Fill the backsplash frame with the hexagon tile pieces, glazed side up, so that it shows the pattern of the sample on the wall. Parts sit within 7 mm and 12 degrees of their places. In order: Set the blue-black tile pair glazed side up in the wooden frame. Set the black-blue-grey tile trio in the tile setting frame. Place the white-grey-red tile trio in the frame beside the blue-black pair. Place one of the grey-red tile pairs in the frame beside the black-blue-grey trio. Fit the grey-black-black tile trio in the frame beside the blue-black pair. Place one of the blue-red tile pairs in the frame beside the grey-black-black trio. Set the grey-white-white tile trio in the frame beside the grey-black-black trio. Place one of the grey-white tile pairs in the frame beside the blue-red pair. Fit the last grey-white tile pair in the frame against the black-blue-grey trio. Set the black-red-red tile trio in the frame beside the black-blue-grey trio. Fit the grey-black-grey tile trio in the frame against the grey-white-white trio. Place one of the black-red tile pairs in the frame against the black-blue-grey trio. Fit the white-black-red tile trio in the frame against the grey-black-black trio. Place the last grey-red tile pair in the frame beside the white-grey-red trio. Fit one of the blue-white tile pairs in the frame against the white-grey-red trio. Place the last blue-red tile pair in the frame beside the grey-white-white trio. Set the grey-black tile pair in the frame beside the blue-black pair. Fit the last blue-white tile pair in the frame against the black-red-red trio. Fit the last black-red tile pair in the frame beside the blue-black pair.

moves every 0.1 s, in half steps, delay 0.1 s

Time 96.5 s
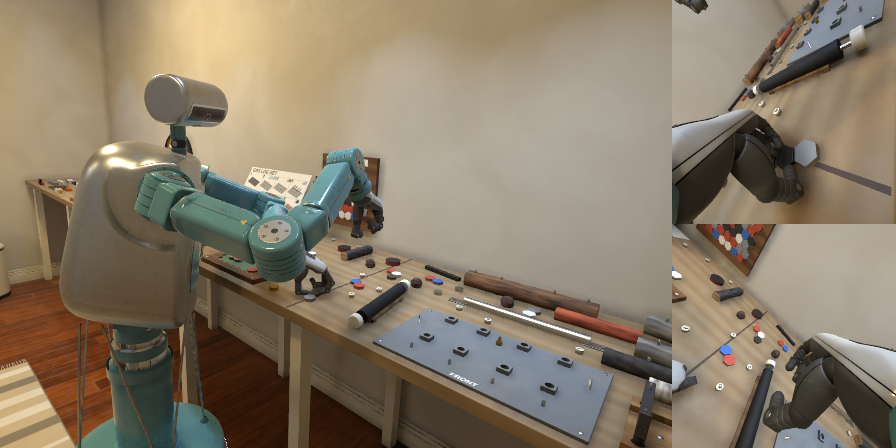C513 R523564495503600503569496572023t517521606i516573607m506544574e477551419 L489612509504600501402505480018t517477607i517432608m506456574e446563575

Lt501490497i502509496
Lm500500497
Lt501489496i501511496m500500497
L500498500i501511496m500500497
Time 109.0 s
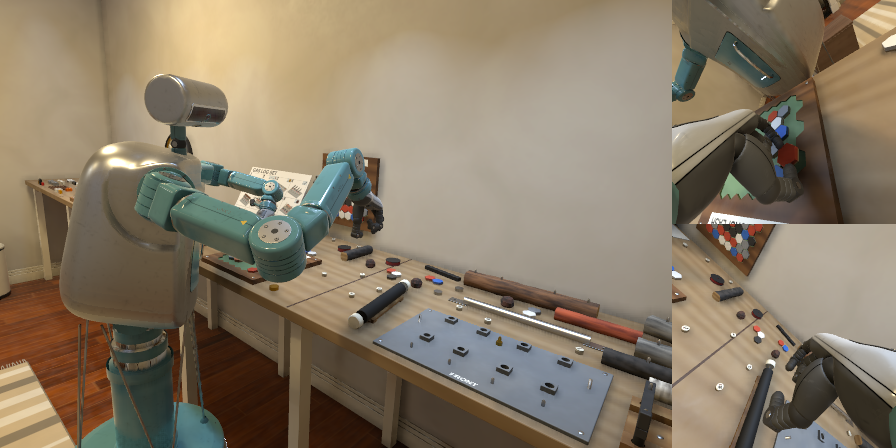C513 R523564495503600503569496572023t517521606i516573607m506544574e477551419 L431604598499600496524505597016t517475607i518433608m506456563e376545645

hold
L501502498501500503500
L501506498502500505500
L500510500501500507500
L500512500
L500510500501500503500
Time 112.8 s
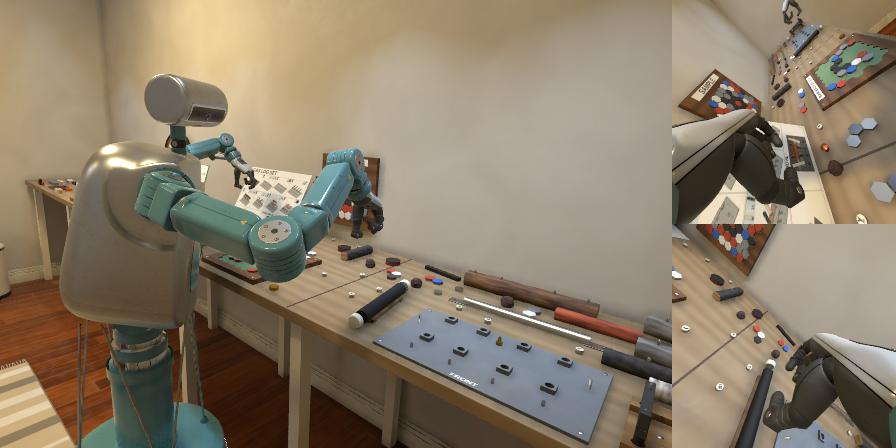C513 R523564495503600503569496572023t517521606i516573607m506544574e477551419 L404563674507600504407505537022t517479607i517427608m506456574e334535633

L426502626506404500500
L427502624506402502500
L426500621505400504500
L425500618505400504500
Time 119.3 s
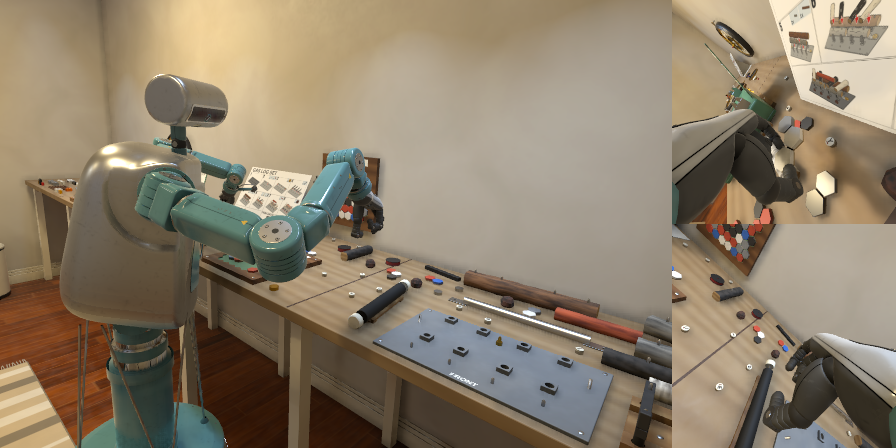C513 R523564495503600503569496572023t517521606i516573607m506544574e477551419 L383593669487599495558503419016t517475607i518433608m506455563e336525633

B510478503
B513471505
L501498498 B516465506
B519460508
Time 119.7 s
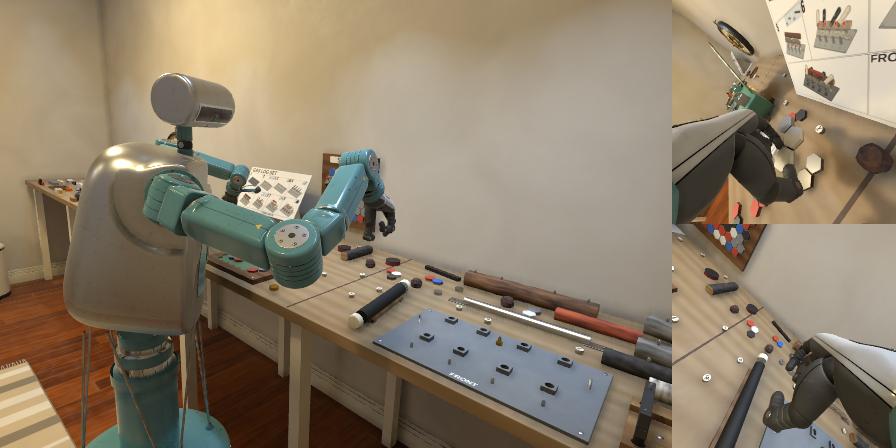C513 R531564488503600503568496573023t517521606i516573607m506544574e485551412 L389593660487599494559503419016t517475607i518433608m506455563e342525625

B522455508
B524451509
B525447510
B527444511
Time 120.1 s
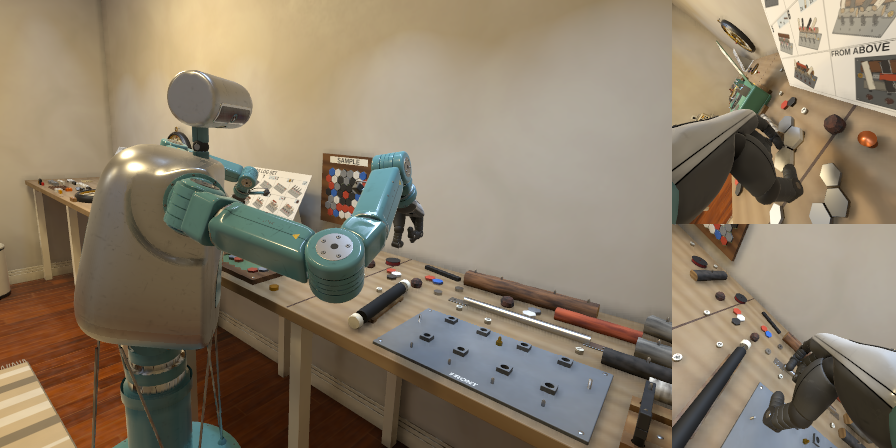C513 R548564476503600503566496575023t517521606i516573607m506544574e502551400 L401593644487599494561503421016t517475607i518433608m506455563e354525609

B528441511
B529438511
B530437512
B530437512
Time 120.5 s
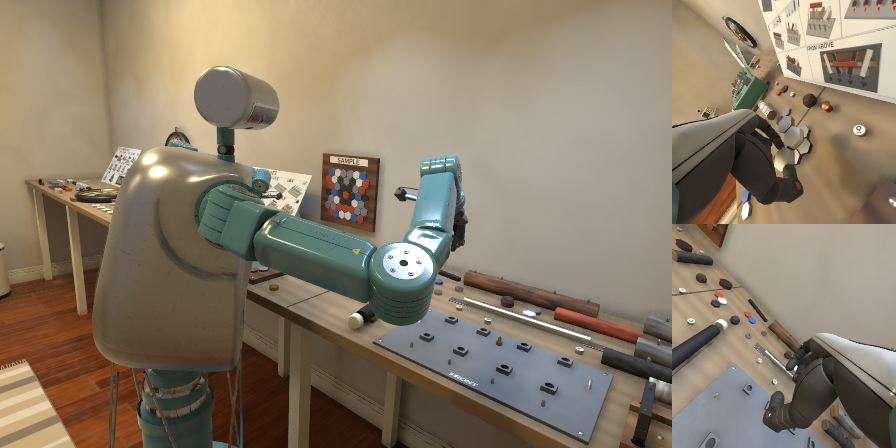C513 R569564461503600504564496577023t517521606i516573607m506544574e526551383 L416593624487599494564503423016t517475607i518433608m506455563e370525587

B530437512
B530438511
B529440511
B528442511
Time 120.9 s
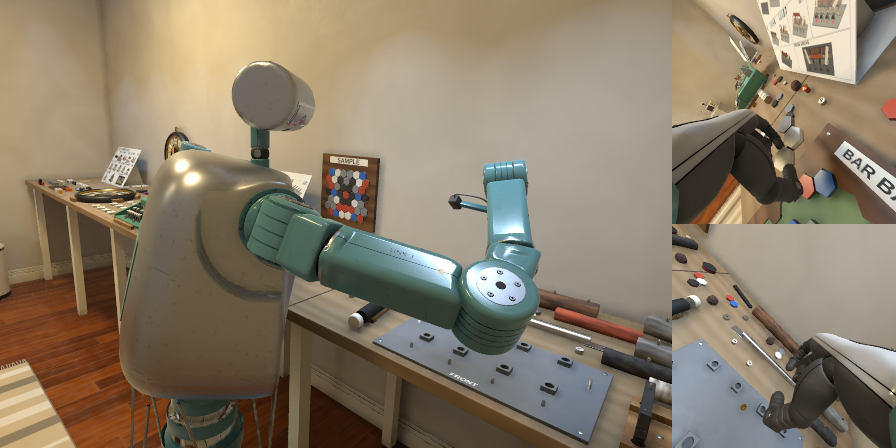C513 R594564444502600504560496580023t517521606i516573607m506544574e558551363 L435593600487599493567504426016t517475607i518433608m506455563e393525559

B526445511
B524449510
L500500500 B522453508
B520458507
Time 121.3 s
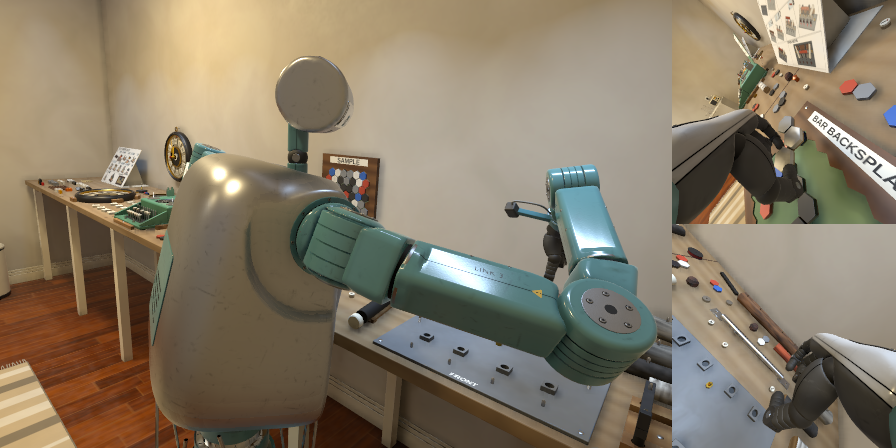C513 R612564434502600504558496581023t517521606i516573607m506544574e575551353 L448593586487599493569504428016t517475607i518433608m506455563e405525545

B518463507
B515469506
B512475505
B508481504
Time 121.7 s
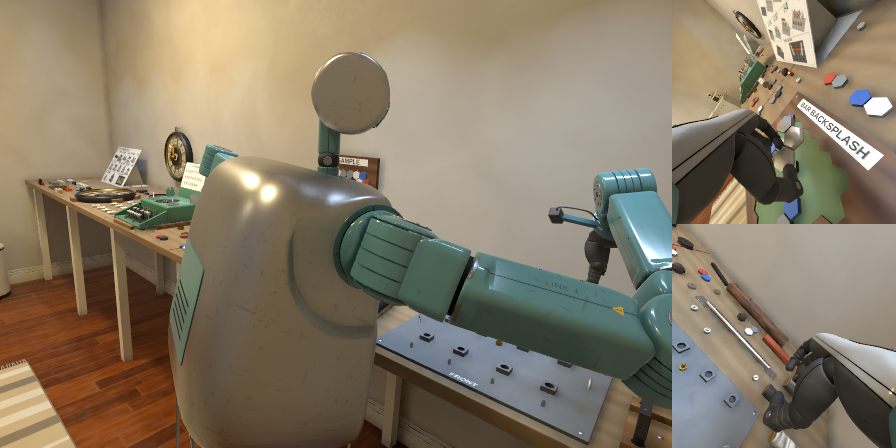C513 R625564426502600504557496582023t517521606i516573607m506544574e591551344 L459593575488599493570504429016t517475607i518433608m506455563e417525533

B505488502
B502495501
Lt502489496
hold
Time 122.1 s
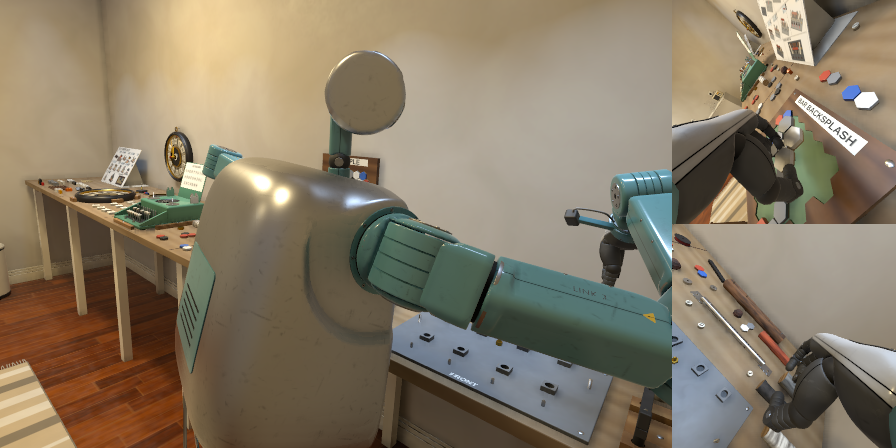C513 R629564424502600504556496583023t517521606i516573607m506544574e596551341 L461593571488599493571504429016t517475607i518433608m506455563e421525528

hold
hold
hold
hold
L498508499
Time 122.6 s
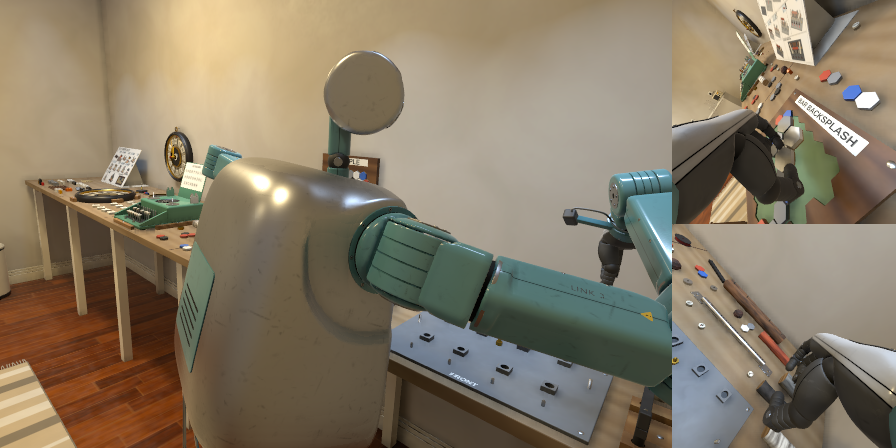C513 R628564424502600504556496583023t517521606i516573607m506544574e596551341 L461593572488599493571503429016t518475607i518433608m506455563e421525528

L498520499
L499538497
L499552497500498500500
L498544499
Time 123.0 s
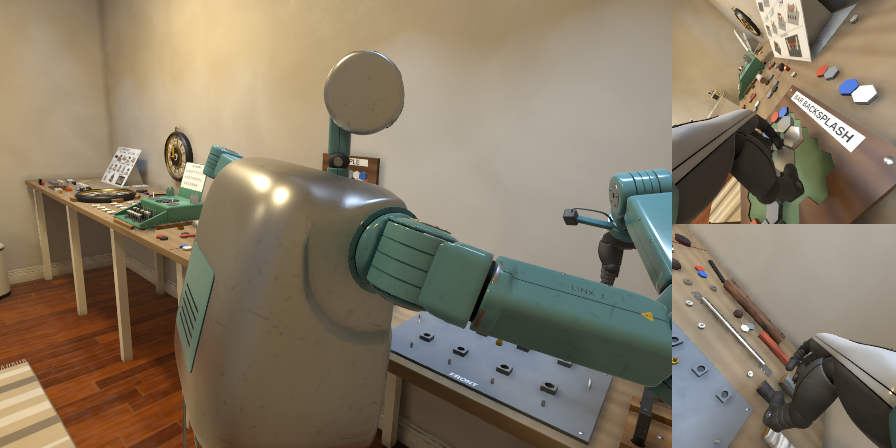C513 R628564424502600504556496583023t517521606i516573607m506544574e596551341 L461599571488599492571503430016t518475607i518433608m506455563e422525529

L498528499
hold
L500504500
hold
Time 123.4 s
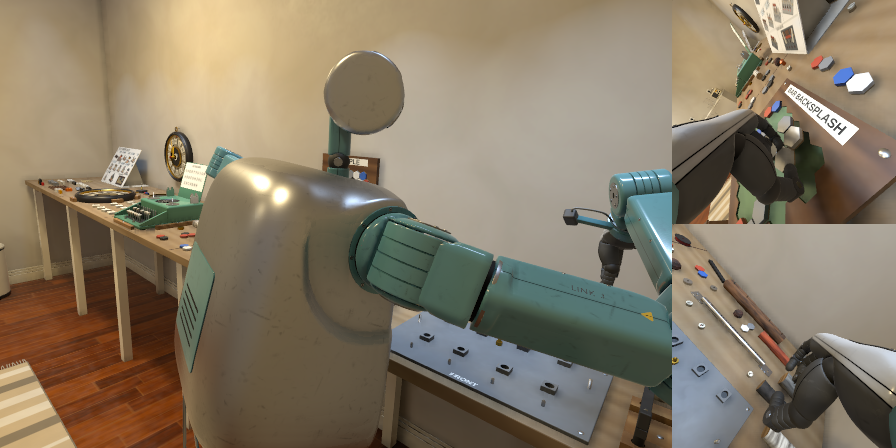C513 R628564424502600504556496583023t517521606i516573607m506544574e596551341 L460604571488599492571504430016t518475607i518433608m506455563e424526531

hold
hold
L498502499503502497500
L498508499506502496500
L499510497507502494500
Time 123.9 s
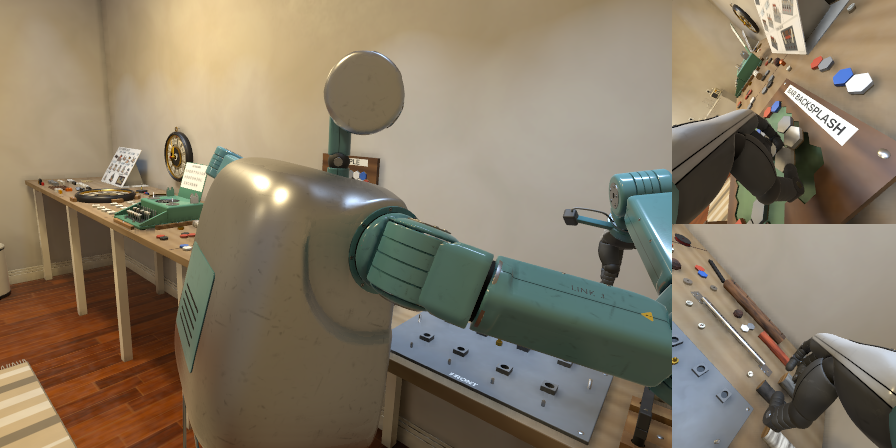C513 R628564424502600504556496583023t517521606i516573607m506544574e596551341 L460604571488599493571504430016t518475607i518433608m506455563e423526530

L501512498507502494500
L500512500
L500512500
L500508500
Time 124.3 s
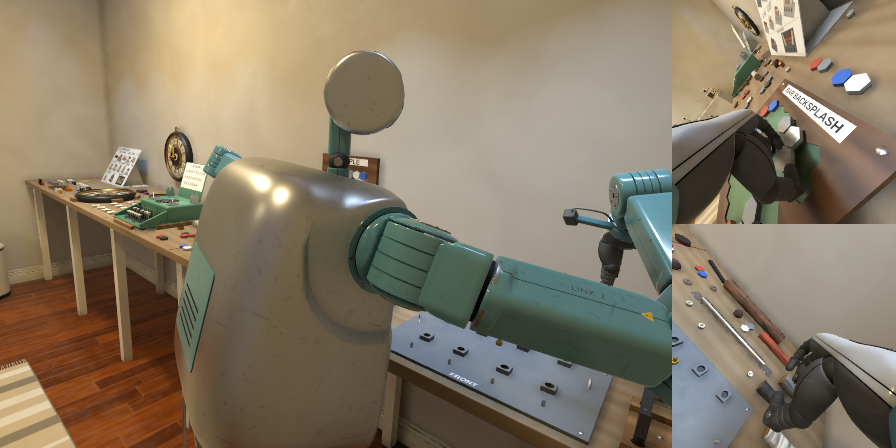C513 R628564424502600504556496583023t517521606i516573607m506544574e596551341 L460607571492600498570504429016t518475607i518433608m506455563e423525530

L500506500t500492497i501508496
L500504500t500497499i500503499
L500504500t500501500i500499500
Lt500502500
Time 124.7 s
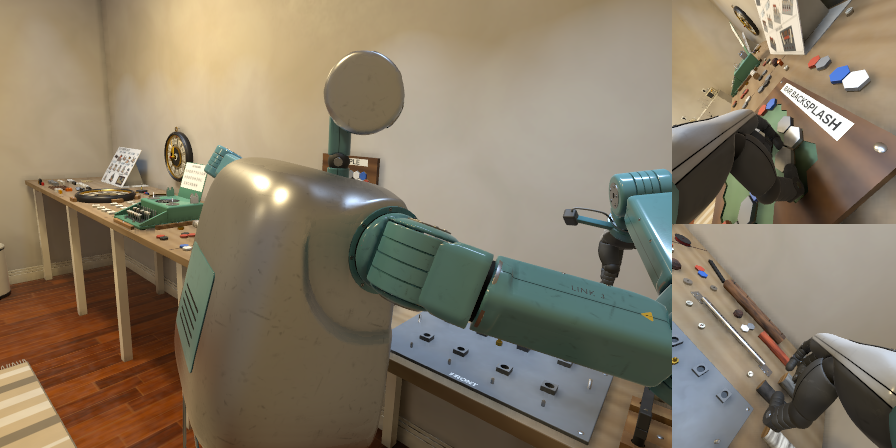C513 R628564424502600504556496583023t517521606i516573607m506544574e596551341 L460608571492600498570504429016t518475607i517433608m506455563e423526530

Lt500503500i500498500
Lt500503500i500498500
Lt500504500i500496500
L500498500t499502500i499496500m500501503
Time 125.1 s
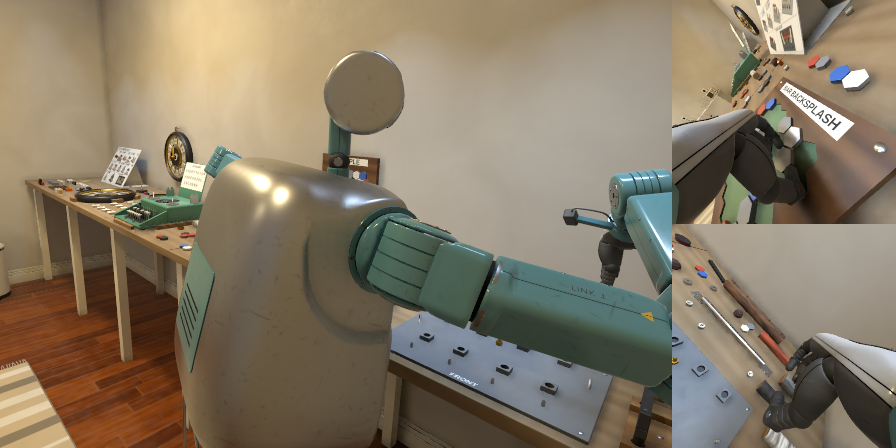C513 R628564424502600504556496583023t517521606i516573607m506544574e596551341 L460609571492600498570504429020t518478607i517431608m506455563e423526530

L500492500m500501507
L500480500t499499499m500502507
L510456497499504502500m500500506
L524430494497512503500m500500504
